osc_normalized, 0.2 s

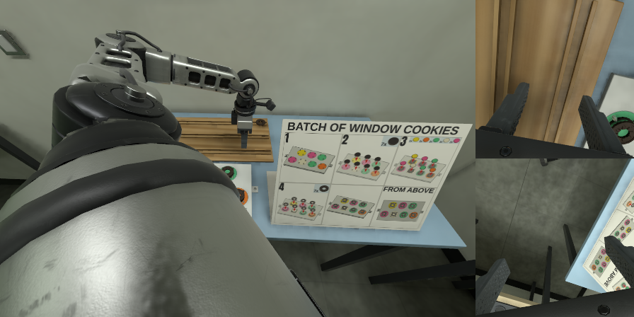R 305 -152 400, 0 0 -100, 0 100 0, 110. L 353 439 66, 0 -1 -100, -58 -82 1, 58. Base. Head 57 50. Camera 82 65 500, 35 54 -77, 84 -54 0

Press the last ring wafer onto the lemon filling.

[0.000, 0.000, 0.000, 0.000, 0.000, 0.000, -1.00, 0.255, 0.151, 0.001, 0.005, -0.003, 0.000, -0.06, 0.000, 0.000, 0.000, 0.000, 0.000]
